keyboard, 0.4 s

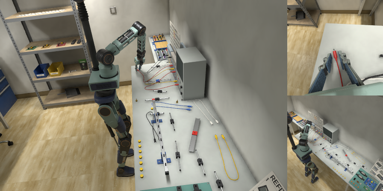R -162 970 2012, -23 86 45, 89 0 45, 26. Base. Camera 994, -6 55 84, 99 10 0

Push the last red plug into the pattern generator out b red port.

> w1 x10
